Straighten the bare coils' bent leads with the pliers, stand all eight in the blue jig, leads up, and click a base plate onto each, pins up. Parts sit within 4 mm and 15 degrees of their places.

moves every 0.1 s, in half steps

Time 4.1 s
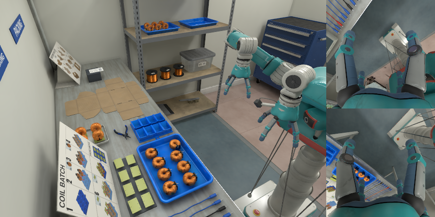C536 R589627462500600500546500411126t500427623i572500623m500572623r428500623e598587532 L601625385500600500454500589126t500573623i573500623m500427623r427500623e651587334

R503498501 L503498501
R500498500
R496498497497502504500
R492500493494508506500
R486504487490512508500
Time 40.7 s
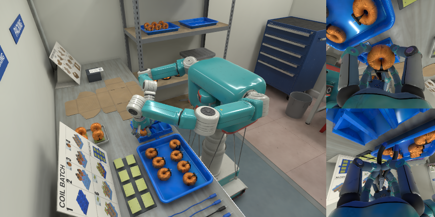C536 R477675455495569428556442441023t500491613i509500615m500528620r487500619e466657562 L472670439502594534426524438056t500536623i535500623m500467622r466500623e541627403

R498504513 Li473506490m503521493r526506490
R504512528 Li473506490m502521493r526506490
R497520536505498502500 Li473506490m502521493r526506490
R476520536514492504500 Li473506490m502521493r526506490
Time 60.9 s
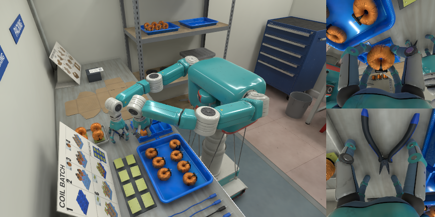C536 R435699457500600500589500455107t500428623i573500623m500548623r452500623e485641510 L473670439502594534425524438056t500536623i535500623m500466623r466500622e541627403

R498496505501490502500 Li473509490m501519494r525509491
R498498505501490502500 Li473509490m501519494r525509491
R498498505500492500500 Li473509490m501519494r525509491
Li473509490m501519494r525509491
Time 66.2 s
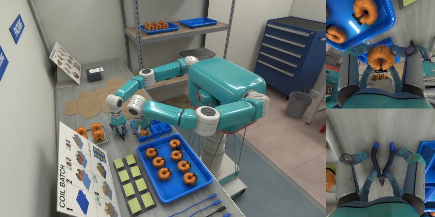C536 R434700467500600500593500464047t500463622i543500623m500524621r482500620e472642528 L473670439502594534425524438056t500536623i535500623m500466623r466500622e541627403

Rt500530490i454500485m500463476r535500474 Li473509490m501520494r525509491
Rt500520493i464500487 Li473509490m501520494r525509491
Rt500518493r534500474 Li473509490m501520494r525509491
R503500501 Li473509490m501520494r525509491
Li473509490m501520494r525509491
Li473509490m501520494r525509491
Li473509490m501520494r525509491
Li473509490m501520494r525509491
R503502501 Li473509490m501520494r525509491
Li473509490m501520494r525509491
Ri465501487m499467477r534501475 Li473509490m501520494r525509491
R503500501i465501487m499467477r534501474 Li473509490m501520494r525509491
Ri465501487m499467477r534501474 Li473509490m501520494r525509491
Ri466501487m499467477r534501474 Li473509490m501520494r525509491
Ri466502487m499467477r534501474 Li473509490m501520494r525509491
Ri466502487m499467477r534501474 Li473509490m501520494r525509491
R501496502i466502487m499467477r534501474 Li473509490m501520494r525509491
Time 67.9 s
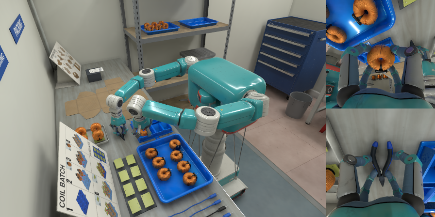C536 R434700467500600500593500464041t500468621i538500622m500523621r482500620e472642528 L473670439502594534425524438056t500536623i535500623m500466623r466500622e541627403

R503488501i465502487m499467477r534501474 Li473509490m501520494r525509491
R502478499i465502487m499467477r535502473 Li473509490m501520494r525509491
R502458499i466502487m498467477r534502474 Li473509490m501520494r525509491
R503438501i466502487m498467477r534502474 Li473509490m501520494r525509491
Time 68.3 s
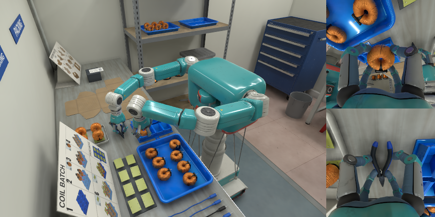C536 R434696467500600500593500464041t500468621i538500622m500523621r482500621e472640529 L472670439502594534425524438056t500536623i535500623m500466623r466500622e541627403

R515422506492504498500i466502487m498467477r534502474 Li473509490m501520494r525509491
R531416510482510496500i466503487m498467477r534502473 Li473509490r525509491
R545442519472518495500i466503487m498467477r534502473 Li473509490r525509491
R558476523464524493500i466503487m498467477r534502473 Li473509490r525509491
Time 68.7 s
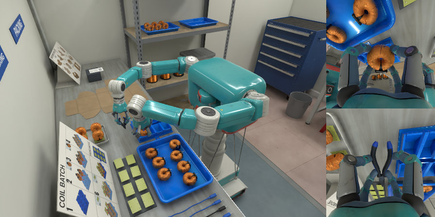C536 R441681469501599485589492456041t500468621i538500622m500523621r482500621e467634541 L473670439502594534425524438056t500536623i535500623m500466623r466500622e541627403

R568496529457528489500i466503487m498467477r534502473 Li473509490r525509491
R574500530455530488500i466503487m498467477r534502473 Li473509490r525509491
R578500530453530489500i466503487m498467477r534502473 Li473509490r525509491
R580500529453530489500i466503487m498467477r534502473 Li473509490r525509491
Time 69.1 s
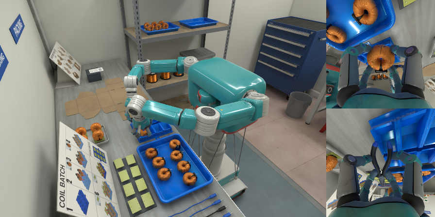C536 R457681474501588453577469444041t500468621i538500622m500523621r482500621e464642568 L472670439502594534425524438056t500536623i535500623m500466623r466500622e541627403

R581504526453530489500i466503487m498467477r534502473 Li473509490r525509491
R582508516456530490500t500517494i466503487m498467477r534502473 Li473509490r525509491
R575510495466522492500i466503487m497467477r534502473 Li473509490r525509491
R557512471481512495500i466503487m497467477r534502473 Li473509490r525509491
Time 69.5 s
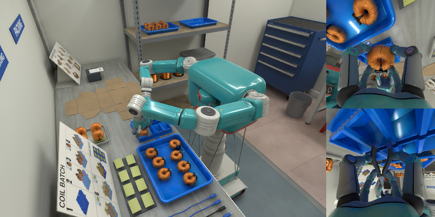C536 R472683475495572430563448442041t500468621i538500622m500523621r482500621e467650584 L473670439502594534425524438056t500536623i535500623m500466623r466500622e541627403

R538514461492504498500i466503488m497466477r534503474 Li473509490r525509491
R524512469i466503488m497466477r534503474 Li473509490r525509491
R513508482i466504488m497466477r534503474 Li473509490r525509491
Ri467504488m497467477r534503473 Li473509490r525509491
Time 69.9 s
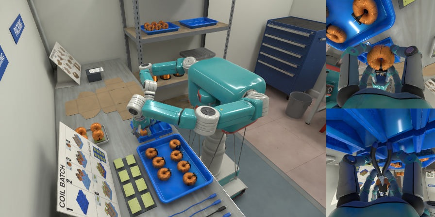C536 R475684471494571430563448442041t500468621i538500622m500522621r481500621e467654579 L472670440502594534425524438056t500536623i535500623m500466623r466500622e541627403

R509504488i467504488m497467477r534503473 Li473509490r525509491
Ri467504488m497467476r534503473 Li473509490r525509491
R510502490495500496500i467504488m497467476r534503473 Li473509490r525509491
Ri467504488m497467476r534503473 Li473509490r525509491
Ri467504488m497467476r534503473 Li473509490r525509491
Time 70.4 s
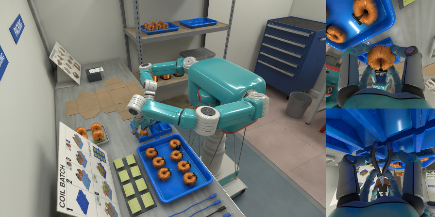C536 R475684471494571430562448441041t500468621i538500622m500523621r481500621e466654578 L472670440502594534425524438056t500536623i535500623m500466623r466500622e541627403

Ri467504489m497466475r535503473 Li473509490r525509491
R499506498i467504488m497466474r535503472 Li473509490r525509491
Ri467504489m497466475r535503473 Li473509490m501520493r525509491
Rt500517495i467504489m497466475r535503473 Li473509490m501520493r525509491
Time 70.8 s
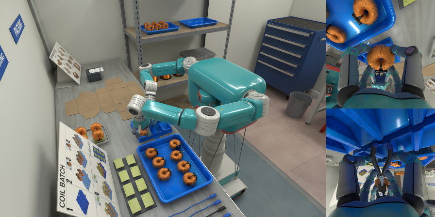C536 R477684469495571429562446442041t500468621i538500622m500522621r481500621e466655578 L473670439502594534425524438056t500536623i535500623m500466623r466500622e541627403

R501496493i467504489m497466475r535503473 Li473509490r525509491
R500482479498498501500i467504488m497466474r535503472 Li473509490r525509491
R501466465499496503500i467504488m497466474r535503472 Li473509490r525509491
R501456456499496503500i467504488m497466474r535503472 Li473509490r525509491
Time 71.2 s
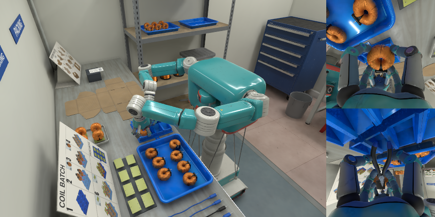C536 R477681465496571429562446443041t500468621i538500622m500522621r481500621e466654573 L472670439502594534425524438056t500536623i535500623m500466623r466500622e541627403

R500456459499496503500i468504488m497466474r535503472 Li473509490r525509491
R498464467i468504488m496466474r535503472 Li473509490r525509491
R494476481498500501500i468504488m496466474r535503472 Li473509490r525509491
R493486495i468504488m496466474r535503472 Li473509490r525509491
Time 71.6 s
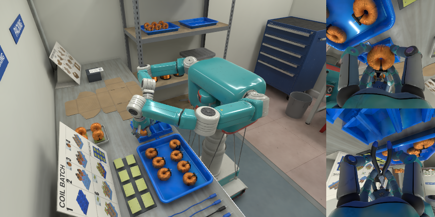C536 R476674458497570429564447445041t500468622i538500622m500522621r481500621e465650566 L472670439502594534425524438056t500536623i535500623m500467622r466500622e541627403

R492494502i468504489m496467476r535503472 Li473509490r525509491
Rt500516494i468504489m496467476r536503471 Lt500480494i473509490r525509491
Ri468504488m496467476r536503469 Li473509490r526509491
Ri468504489m496467476r535503471 Li473509490r526509491
Ri468504489m496467476r535503472 Li473509490r526509491
Ri468504489m496467476r535503472 Li474509490r526509491
Ri468504489m496467476r535503471 Li474509490r526509491
Ri469504489m496467476r536503471 Li474509490r526509491
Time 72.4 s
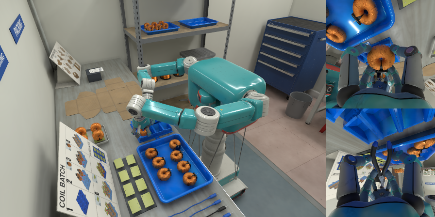C536 R475674458497570429564447445041t500468621i538500623m500522621r481500621e465650566 L472670439502594534426524438056t500536623i535500623m500467622r466500623e541627403

Ri469504489m496467476r535503471 Li474509490r526509490
Ri469505489m496467476r535503471 Li474509490r526509490
Ri469505489m496467476r535503471 Li474509490r526509490
Ri469505489m496467476r535503471 Li474509490r526509490
R495494503501502497500i469505489m495467476r535503471 Li474509490r526509490
Ri469505489m495467476r535503471 Li474509490r526509490
Ri469505489m495467476r536503470 Li474509490m500519494r526509490
R497496504500504500500i469505489m495467476r536503470 Li474509490r526509490
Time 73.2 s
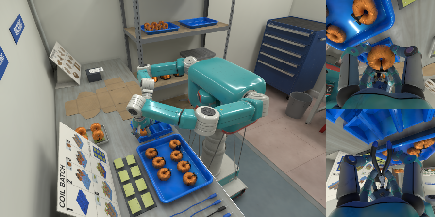C536 R475674458498571429564447445041t500468621i538500623m500522621r481500621e465650566 L472670439502594534426524438056t500536623i535500622m500467622r466500623e541627403

Ri469505489m495467476r536503470 Li474509490r526509490
Ri469505489m495467476r535503471 Lt500479493i474509490r526509490
R495496503i469505490m495467476r535503471 Li474509490r526509490
Ri470505489m495467475r536503470 Li474509490r526509490
Ri470505490m495467476r535503472 Lt500480493i474509490r526509490
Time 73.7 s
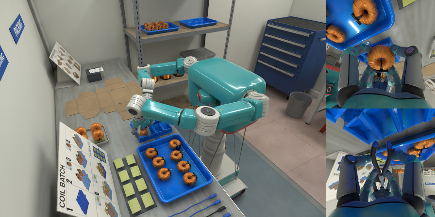C536 R475674458497571429564447445041t500468622i538500623m500523621r481500621e465650566 L472670439502594534426524438056t500536623i535500622m500467622r466500623e541627403

Rt499515495i470505489m495467476r536503470 Li474509490r526509490
Ri470505489m495467476r536503470 Li474509490r526509490
Ri470505489m495467476r536503470 Li474509490r526509490
R501494502i470505490m495467476r535504471 Li474509490r526509490
R507490501499504498500i470505490m495467476r535504471 Li474509490r526509490
R510488501i470505490m495467476r535504472 Li474509490r526509490
Ri470505490m495467476r535504472 Li474509490r526509490
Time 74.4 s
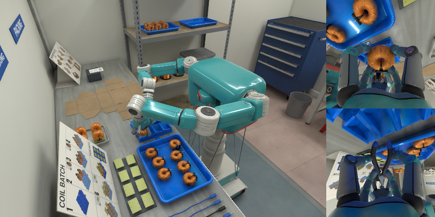C536 R476673458497571429563446444041t500468622i538500623m500522621r481500621e464650565 L472670439503594534425525438056t500536623i535500622m500467622r466500623e541627403

Ri470505490m495467476r535504472 Li474509490r526509490
Ri470505490m495467476r535504472 Li474509490r526509490
Rt499515495i470505490m495467475r535504471 Li474509490r526509490
Rt499515495i470505490m494467475r535504471 Li474509490r526509490
Rt499515495i470505490m494467475r535504471 Li474509490r526509490
Rt499515495i471506490m494467476r535504471 Li474509490r526509490
Rt499515495i471506490m494467476r535504471 Li474509491r526509490
Ri471506490m494467475r535504471 Li474509491r526509490
Ri471506490m494467475r535504471 Li474509491r526509490
Rt499514495i471506490m494467475r535504471 Lt500480493i474509490r526509490
R500498500501498502500t499514495i471506490m494467475r535504471 Li474509490r526509490
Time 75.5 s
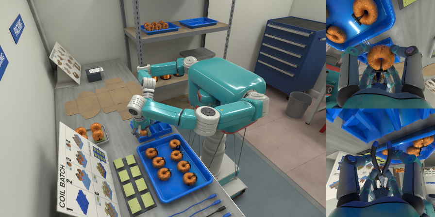C536 R476673458497570429563446444041t500468622i538500623m500522621r481500621e464650566 L472670439502594534425524438056t500536623i535500623m500467623r466500623e541627403

R498498501t499514495i471506490m494467475r535504471 Li474509490r526509490
R496496502500498500500t499514495i471506490m494467475r535504471 Li474509491r526509490
R495496503t499514495i471506490m494467475r535504471 Li474509491r526509490
Rt499514495i471506490m494467475r535504471 Li474509491r526509490
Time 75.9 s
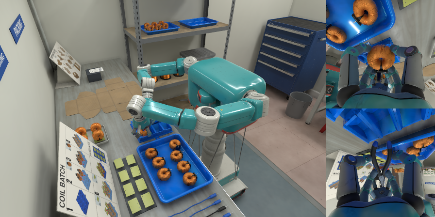C536 R475673458497570429564446445041t500468621i538500623m500522621r481500621e464650566 L472670439502594534425524438056t500536623i535500623m500467622r466500623e541627403

Rt499514495i471506490m494467475r535504471 Li474509491r526509490
Rt499514495i472506490m494467475r535504471 Li474509491r526509490
Rt499514495i472506490m494467475r535504471 Li474509490r526509490
Rt499514495i472506490m494467475r535504471 Li474509490r526509490
Ri472506490m494467475r535504471 Li474509490r526509490
Rt499514496i472506491m494467476r535504471 Li474509491r526509490
Rt499514496i472506491m493467476r535504471 Li474509491r526509490
Rt499514496i472506491m493467476r535504471 Li474509490r526509490
Rt499514495i472506491m493467476r535504471 Li474509490r526509490
Rt499514495i472506491m493467476r535504471 Li474509490r526509490
R498498501t499514495i472506491m493467476r535504471 Li474509491r526509490
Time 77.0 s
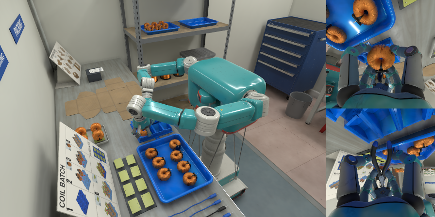C536 R475673459497570429564446445041t500468622i538500623m500522621r481500621e464650566 L472670439502594534425524438056t500536623i535500623m500467623r466500623e541627403

R498498501501500502500t499514495i472506491m493467476r535504471 Li474509491r526509490
Rt499514495i473506491m493467476r535504471 Li474509491r526509490
Rt499514495i473507491m493467475r535504471 Li474509490r526509490
Rt499514495i473507491m493467475r535504471 Li474509490r526509490
Rt499514495i473507491m493467475r535504471 Li474509491r526509490
Rt499514495i473507491m493467476r535504471 Li474509491r526509490
Rt499514495i473507491m493467476r535504471 Li474509491r526509490
Rt499514495i473507491m493467475r535504471 Li474509491r526509490
Rt499514496i473507492m493467476r535505471 Li474509491r526509490
Rt499514496i473507492m493467476r535505471 Li474509491r526509490
Rt499513496i473507492m493467476r535505471 Li474509491r526509490
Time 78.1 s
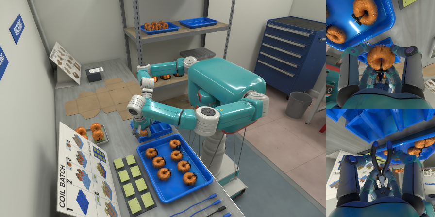C536 R475673459497570429564447445041t500468622i538500623m500522621r481500621e464650566 L472670439502594534425524438056t500536623i535500623m500467623r466500623e541627403

R504494503t499514495i473507491m493467476r535505471 Li474509491r526509490
R507490505t499514495i473507491m493467476r535505471 Li474509491r526509490
R512488505t499514495i473507491m493467476r535505471e498486501 Li474509490r526509490
R515490503t499513495i473507491m492467475r535505470e498490501 Li474509491r526509490
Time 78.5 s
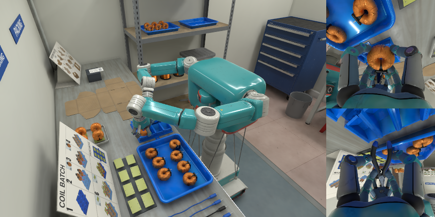C536 R476672459497571429564447444041t500468622i538500623m500522621r481500621e464648566 L472670439502594534425524438056t500536623i535500623m500466623r466500623e541627403

R513494502t499513495i474507491m492467475r535505470 Li474509491r526509490
Rt499513496i474507492m492467476r535505471 Li474509491r526509490
Rt499513496i474507492m492467476r535505471 Li474509491r526509490
R503496501499500498500t499513496i474507492m492467476r535505471 Li474509491r526509490
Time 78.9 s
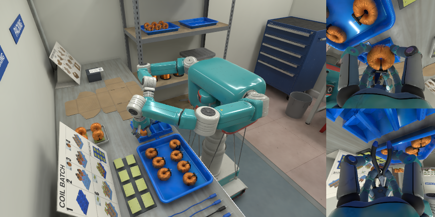C536 R477672459497571429564447444041t500468622i538500623m500522621r481500621e464648566 L472670439502594534425524438056t500536623i535500623m500466623r466500623e541627403

Rt499513496i474507492m492467476r535505471 Li474509491r526509490
Rt499513496i474507492m492467476r535505471 Li474509491r526509490
Rt499513496i474507492m492467476r535505471 Li474509491r527509490
Rt499513496i474507492m492467476r535505471 Li474509491r527509490
Rt499513496i474507492m492467476r535505471 Li474509491r526509490
Rt499513496i474507492m492467476r535505471 Li474509491r526509490
Rt499513496i475507492m492467476r535505471 Li474509491r526509490
R501502497t499513496i475508492m492467476r535505471 Li474509491r526509490
R497508490501500502500t499513496i475508492m492467476r535505471 Li474509491r526509490
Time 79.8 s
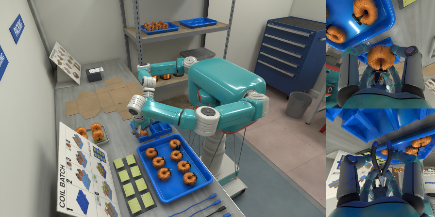C536 R477672459497571429564447444041t500468622i538500623m500522621r481500621e464648566 L472670439502594534425524438056t500536623i535500623m500466623r466500623e541627403

R495510491t499513496i475508492m492467476r535505471 Li474509491r526509490
R494502497t499513496i475508492m492467476r535505471 Li474509491r526509490
R493498504t499513496i475508492m492467476r535505471 Li474509491m499519494r526509490
R495496503500502500500t499513496i475508492m492467476r535505471 Li474509491m499519494r527509490
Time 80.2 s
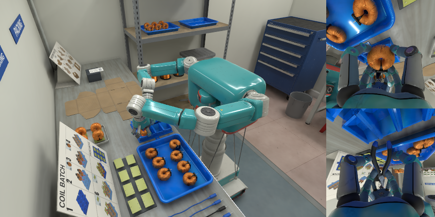C536 R476674458497571429564447445041t500467622i538500623m500522621r481500621e464649565 L472670439502594534425524438056t500536623i535500623m500467623r466500623e541627403

Rt499513496i475508492m492467476r535505471 Li474509491m499519494r527509490
Rt499513496i475508492m491467476r535505471 Li474509491m499519494r527509490
Rt499513496i475508493m491467476r535505471 Li474509491m499519494r527509490
Rt499513496i475508493m491467476r535505471 Li474509491m499519494r527509490
Rt499513496i476508493m491467476r535505471 Li474509491m499519494r527509490
Rt499513496i476508492m491467476r535505471 Li474509491m499519494r527509490
Rt499513496i476508493m491467476r535505471 Li474509491m499519494r527509490
Rt499513496i476508493m491467476r535505471 Li474509491m499519494r527509490
Rt499513496i476508493m491467476r535505471 Li474509491m499519494r527509490
Rt499512496i476508493m491467476r535505471 Li474509491m499519494r527509490
R497496504499502498500t499512496i476508493m491467476r535505471 Li474509491m499519494r527509490
R495496503t499512496i476508493m491467476r535505471 Li474509491m499519494r527509490
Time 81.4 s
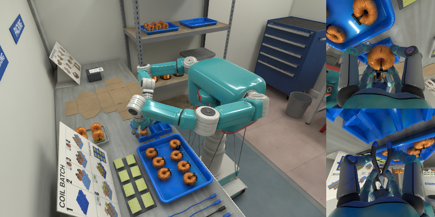C536 R476674458497571429564447445042t500467622i538500623m500522621r481500621e464649565 L472670439502594534426524438056t500536623i535500623m500467623r466500623e541627403

R495494503499504498500t499512496i476508493m491467476r535505471 Li475509491m499519494r527509490
R496494502t499512496i476508492m491467475r535505470 Li475509491m499519494r527509490
Rt499512496i476508492m491467475r535505470 Li475509491m499519494r527509490
Rt499512496i476508493m491467476r535505471 Li475509491m499519494r527509490
Rt499512496i477508493m491467476r535505471 Lt500480494i475509491m499519494r527509490
Rt499512496i477508493m491467476r535505471 Li475509491m499519494r527509490
Rt499512496i477508493m490467476r535505471 Li475509491m499519494r527509490
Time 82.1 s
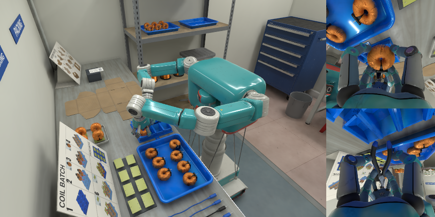C536 R475674458497571429564447444042t500467622i538500623m500522621r481500621e464649565 L472670439502594534426524438056t500536623i535500623m500467623r466500623e541627403

Rt499512496i477509493m490467476r535506471 Li475509491m499519494r527509490
Rt499512496i477509493m490467476r535506471 Lt500479493i475509490m499519494r527509489
Rt499512496i477509493m490467476r535506471 Li475509491m499519494r527509489
Rt499512496i477509493m490467476r535506471 Lt500480493i475509491m499519494r527509489
Rt499512496i477509493m490467476r535506471 Li475509491m499519494r527509489
R495496503498502501500t499512496i477509493m490467476r535506471 Li475509491m499519494r527509489
Rt499512496i477509493m490467476r535506471 Li475509491m499519494r527509489
Rt499512496i477509493m490467475r535506470 Li475509491m499519494r527509489
Rt499512496i477509493m490467475r535506470 Li475509491m499519494r527509489
Rt499512496i477509493m490467476r535506471 Li475509491m499519494r527509489
Rt499512496i477509493m490467476r535506471 Li475509491m499519494r527509489
Rt499512496i477509493m490467476r535506471 Li475509491m499519494r527509489
Rt499512496i477509493m490467476r535506470 Li475509491m499519494r527509489
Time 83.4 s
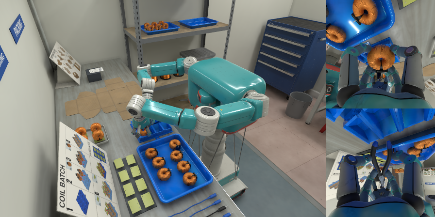C536 R475674458497570429564447445042t500467622i538500623m500522621r481500621e464650566 L472670439502594534426524438056t500536623i535500623m500467623r466500623e541627403

Rt499512496i477509493m490467476r535506470 Li475509491m499519494r527509489
Rt499512496i477509493m490467476r535506471 Li475509491m499519494r527509489
Rt499512496i477509493m490467476r535506471 Li475509491m499519494r527509489
Rt499512497i477509493m490467476r535506471 Li475509491m499519494r527509489
R496494502501504497500t499512496i477509493m490467476r535506470 Li475509491m499519494r527509489
Rt499512496i477509493m490467476r535506470 Li475509491m498519494r528509489
Rt499512496i477509493m490467476r535506471 Li475509491m498519494r528509489
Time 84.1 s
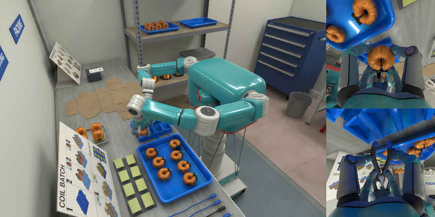C536 R475674458497571429564447444042t500467622i538500623m500522621r481500621e464649565 L472670439502594534426524438056t500536623i535500623m500467623r466500623e541627403

Rt499512496i477509493m490467476r535506471 Li475509491m498519494r528509489
Rt499512496i477509493m490467476r535506471 Li475509491m498519494r527509489
Rt499512496i477509493m490467476r535506471 Li475509491m498519494r527509489
Rt499512496i477509493m490467476r535506471 Li475509491m498519494r528509489
Rt499512496i477509493m490467476r535506471 Li475509491m498519494r528509489
Rt499512496i477509493m490467476r535506471 Li476509491m498519494r528509489
Rt499512497i477509493m490467476r535506471 Li476509491m498519494r527509489
Rt499512497i477510493m490467476r535506471 Li476509491m498519494r527509489
Rt499512496i477510493m490467476r535506470 Li476509491m498519494r528509489
R500498504t499512496i477510493m490467476r535506471 Li476509491m498519494r528509489
R508502510t499512496i477510493m490467476r535506471 Li476509491m498519494r528509489
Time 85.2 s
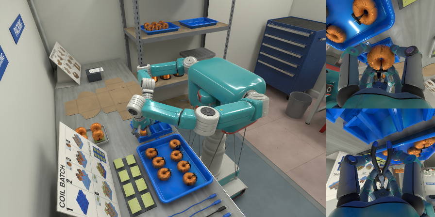C536 R475674458497571429563447444042t500467622i538500623m500522621r481500621e464650566 L472670439502594534426525438056t500536623i535500623m500467623r466500623e541627403

R509510525t499512496i477510493m490467476r535506471 Li475509491m498519494r528509489
R505518543t499512496i477510493m490467476r535506471 Li475509491m498519494r527509489
R501520552498502501500t499512496i477510493m490467476r535506471 L508496489498506501500t500480493i475509491m498519494r527508489
R499514551499502503500t499512496i477510493m490467476r535506471 L518500467496518505500i475509491m498519494r527508489
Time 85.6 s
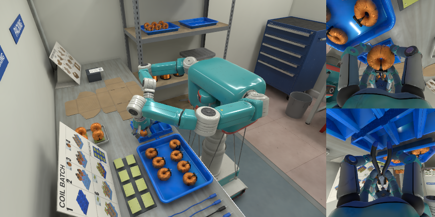C536 R476678467496570429563446443041t500467622i538500623m500522621r481500621e465652574 L473670438503594533423524440056t500536623i535500623m500466623r466500623e542627402

R497508540t499512496i477510493m490467476r535506471 L533506440492530507500i475509491m498519494r527508489
R498502529501500502500t499512496i477510493m490467476r535506471 L545508420489538509500i475509491m498519494r527508489
R499500519t499511496i477510493m490467476r535506471e503492519 L548510409487544509500i475509491m498519494r527508489
Rt499511496i477510493m490467476r535506471 L551510406487548509500i475509491m498519494r527508489
